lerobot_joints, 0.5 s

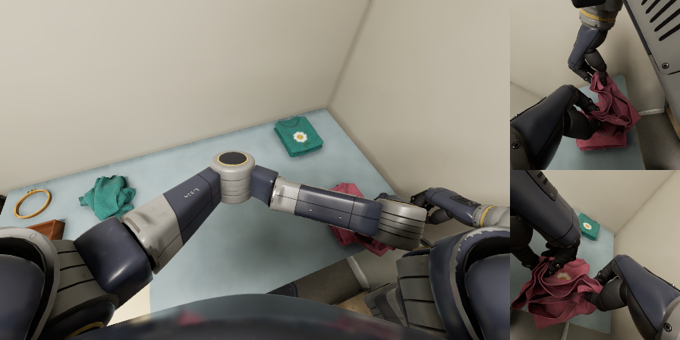R joints 98 22 -29 110 58 -114 -49, 275 -441 220, 2 11 -99, 98 21 4, 3, tips 18 33 125, 21 50 126, 4 50 126, -12 46 121, -28 49 109. L joints -41 67 -75 73 32 -73 64, 239 -346 227, -5 -9 -99, -65 76 -4, 1, tips 15 -39 124, 22 -54 126, 5 -57 124, -12 -47 120, -27 -51 109. Torso joints 683. Base. Head 0 58. Camera 101 -3 730, 53 0 -85, 0 -100 0
{"right_j1.pos": 98.4, "right_j2.pos": 22.1, "right_j3.pos": -29.0, "right_j4.pos": 109.7, "right_j5.pos": 57.6, "right_j6.pos": -114.5, "right_j7.pos": -49.1, "right_grip.pos": 3, "right_thumb_x.pos": 17.6, "right_thumb_y.pos": 32.9, "right_thumb_z.pos": 125.4, "right_index_x.pos": 20.6, "right_index_y.pos": 50.3, "right_index_z.pos": 125.6, "right_middle_x.pos": 4.5, "right_middle_y.pos": 50.5, "right_middle_z.pos": 125.8, "right_ring_x.pos": -12.4, "right_ring_y.pos": 46.2, "right_ring_z.pos": 121.4, "right_little_x.pos": -27.9, "right_little_y.pos": 48.5, "right_little_z.pos": 109.2, "left_j1.pos": -40.6, "left_j2.pos": 67.2, "left_j3.pos": -74.6, "left_j4.pos": 73.5, "left_j5.pos": 31.8, "left_j6.pos": -73.1, "left_j7.pos": 64.2, "left_grip.pos": 1, "left_thumb_x.pos": 14.6, "left_thumb_y.pos": -38.9, "left_thumb_z.pos": 124.0, "left_index_x.pos": 22.1, "left_index_y.pos": -53.5, "left_index_z.pos": 126.2, "left_middle_x.pos": 4.7, "left_middle_y.pos": -57.0, "left_middle_z.pos": 124.2, "left_ring_x.pos": -11.9, "left_ring_y.pos": -46.9, "left_ring_z.pos": 119.9, "left_little_x.pos": -27.3, "left_little_y.pos": -50.5, "left_little_z.pos": 108.8, "t1.pos": 682.8, "forward.pos": 0.0, "left.pos": 0.0, "turn_left.pos": 0.0, "pan.pos": -0.1, "tilt.pos": 58.0}

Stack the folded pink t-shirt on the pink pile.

{"right_j1.pos": 93.0, "right_j2.pos": 16.8, "right_j3.pos": -27.6, "right_j4.pos": 107.6, "right_j5.pos": 50.5, "right_j6.pos": -109.7, "right_j7.pos": -53.5, "right_grip.pos": 0, "right_thumb_x.pos": 16.4, "right_thumb_y.pos": 52.5, "right_thumb_z.pos": 118.9, "right_index_x.pos": 19.7, "right_index_y.pos": 39.0, "right_index_z.pos": 121.2, "right_middle_x.pos": 4.7, "right_middle_y.pos": 45.7, "right_middle_z.pos": 123.4, "right_ring_x.pos": -12.3, "right_ring_y.pos": 45.5, "right_ring_z.pos": 120.6, "right_little_x.pos": -27.9, "right_little_y.pos": 48.5, "right_little_z.pos": 109.2, "left_j1.pos": -37.5, "left_j2.pos": 63.7, "left_j3.pos": -76.2, "left_j4.pos": 71.4, "left_j5.pos": 30.6, "left_j6.pos": -68.4, "left_j7.pos": 62.4, "left_grip.pos": 0, "left_thumb_x.pos": 18.8, "left_thumb_y.pos": -70.0, "left_thumb_z.pos": 108.7, "left_index_x.pos": 19.1, "left_index_y.pos": -33.1, "left_index_z.pos": 116.9, "left_middle_x.pos": 4.9, "left_middle_y.pos": -50.0, "left_middle_z.pos": 120.9, "left_ring_x.pos": -12.2, "left_ring_y.pos": -47.1, "left_ring_z.pos": 120.5, "left_little_x.pos": -27.2, "left_little_y.pos": -50.5, "left_little_z.pos": 108.8, "t1.pos": 683.1, "forward.pos": -0.2, "left.pos": 0.0, "turn_left.pos": 0.0, "pan.pos": -0.1, "tilt.pos": 58.0}
